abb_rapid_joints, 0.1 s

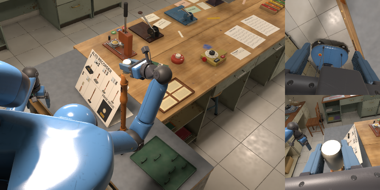R joints 48 42 115 79 -107 156, 530 -402 579, 73 59 -34, 63 -78 0, 39. L joints -16 41 68 0 -110 16, 636 54 219, 0 0 -100, 0 -100 0, 94. Torso joints 755. Base. Camera -480 -320 1409, 70 -12 -71, -10 -99 6
T_ROB_R: MoveAbsJ [48.0,42.4,115.2,79.2,-107.2,156.4], vmax, fine, tool0;
T_ROB_R: g_MoveTo 38.5;
T_ROB_L: MoveAbsJ [-16.2,41.2,68.4,-0.1,-109.6,16.2], vmax, fine, tool0;
T_ROB_L: g_MoveTo 94.0;
Set_torso [755.3];
Set_base [0.0,0.0,0.0];

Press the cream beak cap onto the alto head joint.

T_ROB_R: MoveAbsJ [46.9,41.3,114.8,79.3,-107.4,155.2], vmax, fine, tool0;
T_ROB_R: g_MoveTo 0.0;
T_ROB_L: MoveAbsJ [-16.3,41.2,68.5,-0.1,-109.7,16.2], vmax, fine, tool0;
Set_base [0.1,0.1,0.0];
